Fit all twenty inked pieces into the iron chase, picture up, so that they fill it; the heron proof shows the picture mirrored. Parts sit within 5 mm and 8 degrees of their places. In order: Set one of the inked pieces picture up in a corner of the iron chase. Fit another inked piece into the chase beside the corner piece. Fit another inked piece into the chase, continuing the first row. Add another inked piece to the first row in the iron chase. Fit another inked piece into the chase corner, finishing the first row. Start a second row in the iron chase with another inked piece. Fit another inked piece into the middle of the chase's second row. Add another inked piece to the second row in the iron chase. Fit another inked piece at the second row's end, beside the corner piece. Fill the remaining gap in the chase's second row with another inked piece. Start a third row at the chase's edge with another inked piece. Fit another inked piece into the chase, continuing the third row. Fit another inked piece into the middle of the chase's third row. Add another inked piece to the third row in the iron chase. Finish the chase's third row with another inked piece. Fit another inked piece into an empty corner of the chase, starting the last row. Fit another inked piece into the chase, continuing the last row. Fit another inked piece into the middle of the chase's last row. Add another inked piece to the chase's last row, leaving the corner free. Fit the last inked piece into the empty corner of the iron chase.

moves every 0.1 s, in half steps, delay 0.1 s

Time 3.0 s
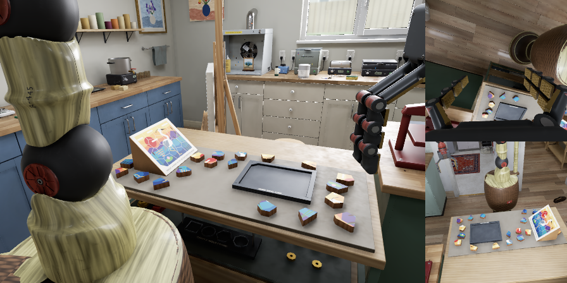C522 R559543317499600500401499511132e461441337

R466506552502490501500
R450508580501484503500
R440512597502480504500
R432516611502478504500
R427518615505478503500
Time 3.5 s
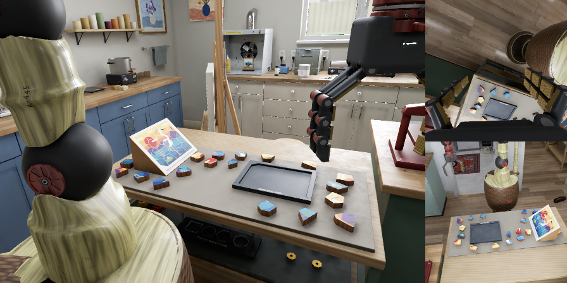C522 R549545334498600500400498499132e453439340

R425516619505476503500
R426516617504476505500
R428516618504476505500
R428518618506476506500
R426518617507476504500
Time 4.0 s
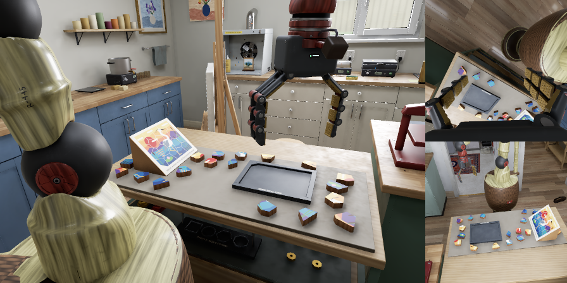C522 R529551367495600501403495477132e440439343

R426516617507476504500
R426514617507476504500
R426516617507476504500
R427516620507476504500
R427516620507476504500
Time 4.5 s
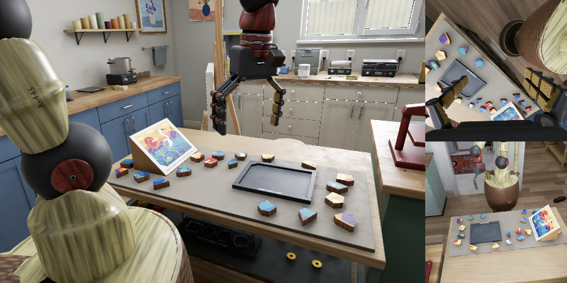C522 R513555394493600502409494459132e438439342

R428516618507476504500
R428516618509476505500
R428516618509478505500
R428516618509478505500
R428516618507476504500
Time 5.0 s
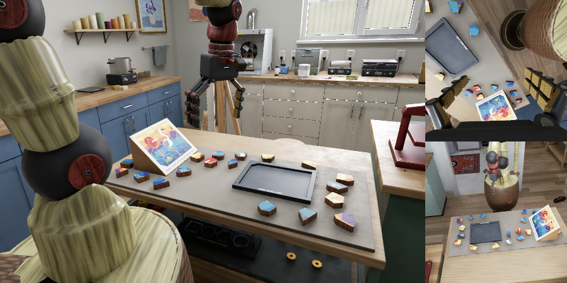C522 R495560424490599504419494441132e443440349

R427516620507476504500
R429516621510476503500
R429516621510476503500
R428516618509476505500
R428516618507476504500
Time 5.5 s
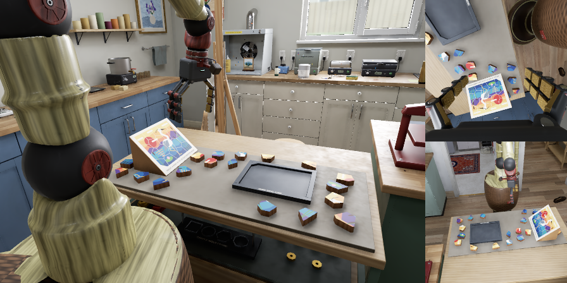C522 R475565457486599505435495424132e448444369

R430516619508478502500
R429514621510478503500
R430514614510478503500
R437514607508478502500
R447512589508482502500
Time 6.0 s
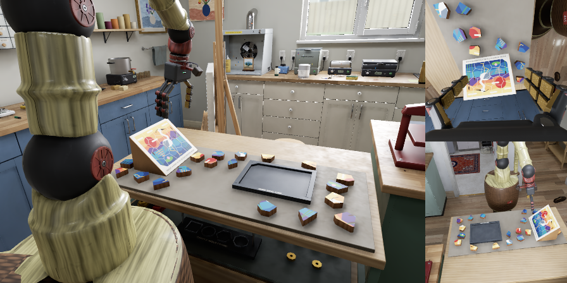C522 R458570485484598507451498413132e448451390

R460508569507488504500
R476502542505492503500
R491498520
R499498506
hold
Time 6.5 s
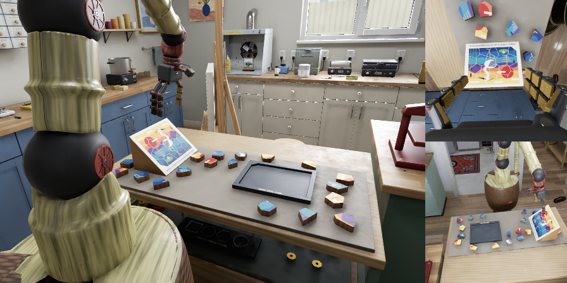C522 R451571496482598508457499410132e447455397

hold
hold
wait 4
R502494497
R503492495
hold
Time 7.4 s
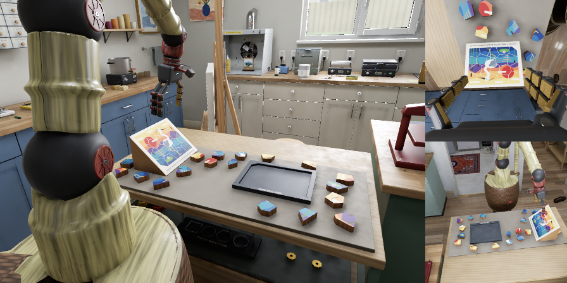C522 R452571496482598508457500410132e447455397

hold
hold
R506500497500498500460
R512504495501496498460
R528516491502488497460
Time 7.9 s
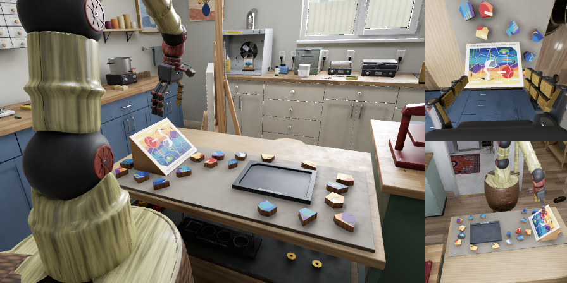C522 R452571496482598508458500409132e447455397

R547528486503480495500
R572544479502470492460
R588556474501462489460
R601566472502458488460
R606568471502456488460
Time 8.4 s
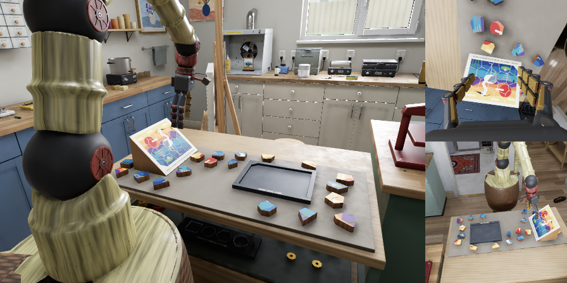C522 R470584491487599506485504401097e454459400

R607568469501454487460
R607568469501452487460
R606570471501454487465
R604566472500456488500
R594564473498458487500
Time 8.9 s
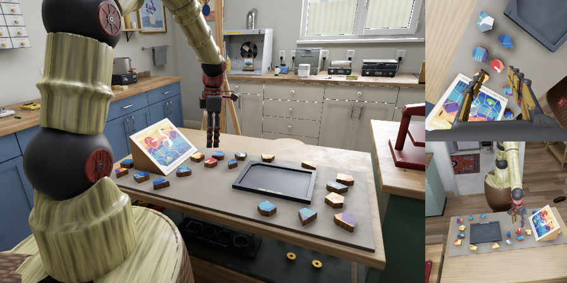C522 R497602484494600503525504403051e466467406

R582556478497464489500
R559542485498474492500
R536530489499484495500
R517516494500492496500
R504508498502496497500
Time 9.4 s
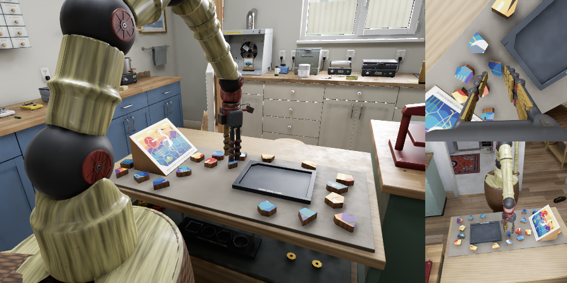C522 R511613480499600500545500411043e473474410

R498500499
hold
hold
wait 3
R496496500
hold
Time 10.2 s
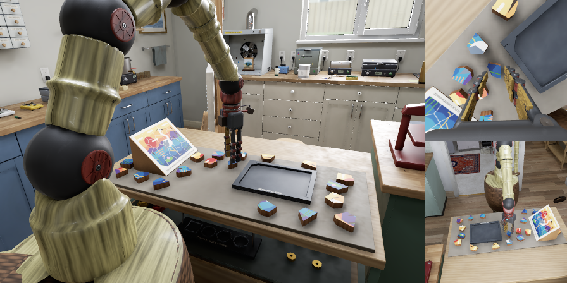C522 R511614481500600501545501411043e473474410

R496496500
hold
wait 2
R497504501500498500500
R496512502498496499500
R495520501498496499500
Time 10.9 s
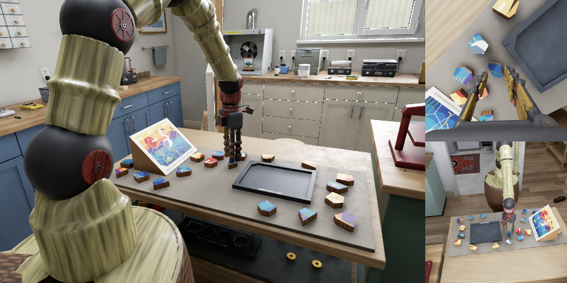C522 R511614481500600501546501411043e473474410

R497520498500498500500
R498514496
R499504497
hold
R498496499500500500479
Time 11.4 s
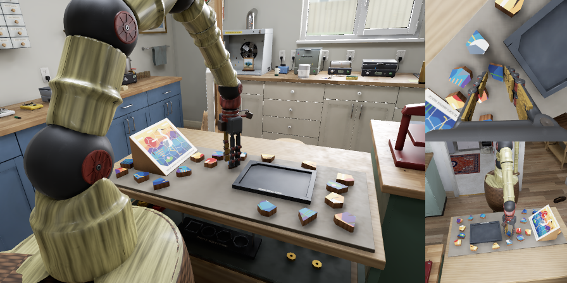C522 R510618481500600500547500412043e474477412

hold
hold
hold
hold
hold
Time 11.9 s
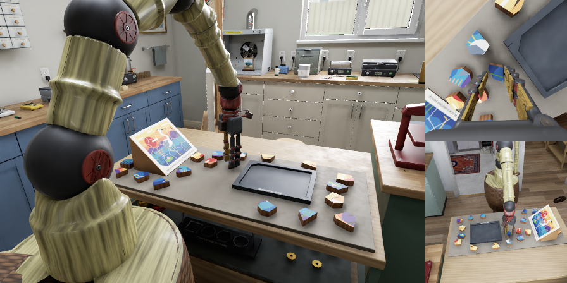C522 R510618481500600500547500412038e474477412

hold
hold
hold
hold
hold
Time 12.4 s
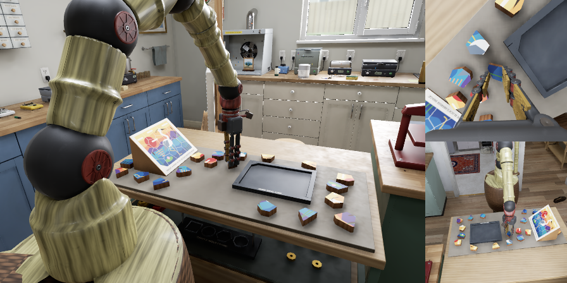C522 R510618481500600500547500412031e474477412

hold
R503486495500504500500
R514474492500510500500
R536458486501524498500
R556450479500538500500
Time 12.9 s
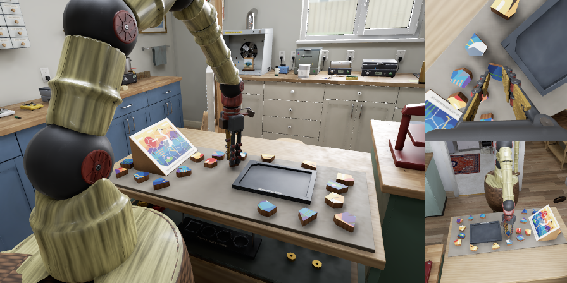C522 R514614480500600500540500409031e475475410

R574456471500550500500
R580468469500554500500
R569486475500546500500
R549496482498532499500
R523504488498518499500
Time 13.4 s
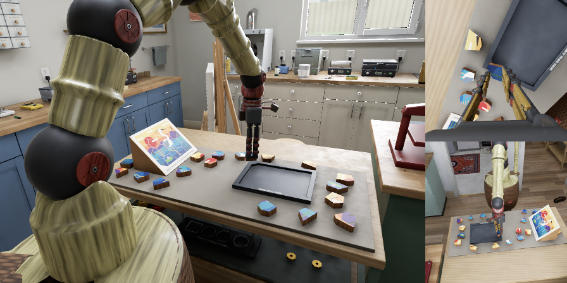C522 R531609474499600500502500400031e482475405

R506502497
hold
hold
hold
hold
R499502497500502500500
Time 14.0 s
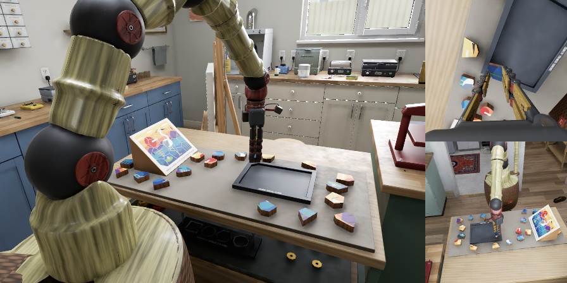C522 R532609474500600500499500400031e483475406

R498506496
R498508496500502500500
R497508498501502498500
R498508499
R498510496
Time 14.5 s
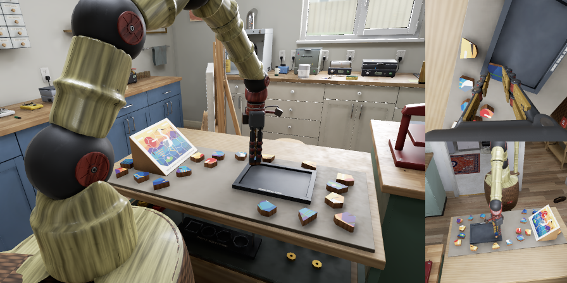C522 R532612474500600500498500400031e483476406

R499508497
R498508496
R498506499
R498506499
R498506499
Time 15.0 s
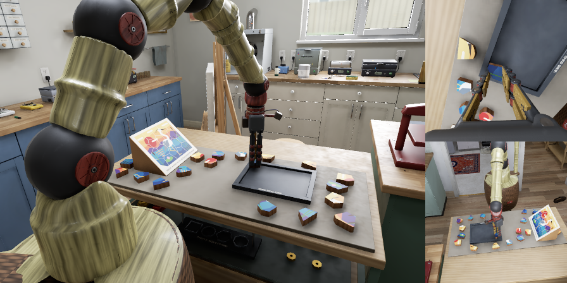C522 R532615473500600500498500400031e484477407

R498506499
R498506499
hold
hold
R498496499
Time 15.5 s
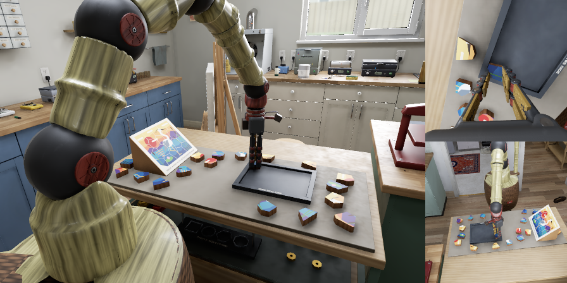C522 R532616474500600500498500400031e485479408

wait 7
R498496499500500500510
R498496499500500500509
hold
hold
hold
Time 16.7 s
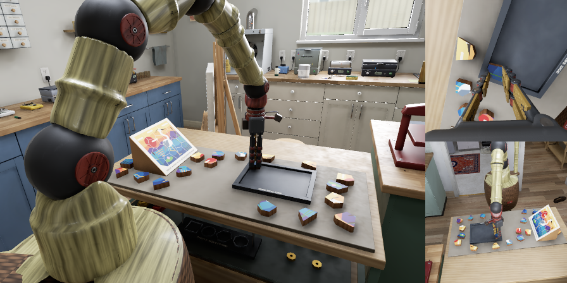C522 R532616474500600500497500400034e485479408

hold
hold
R498496496
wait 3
R498492499
R498486499500500500505
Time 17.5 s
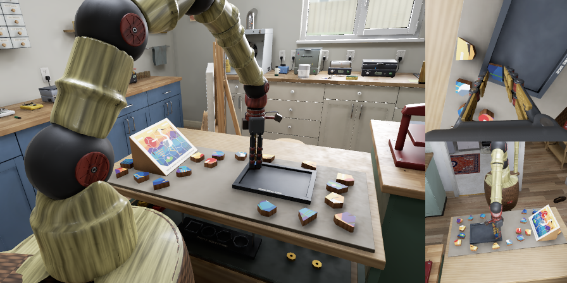C522 R532616474500600500498500400040e485479408

R498478499
R500474496
R509474489500504500500
R523478481500508500500
R546488468500516500500
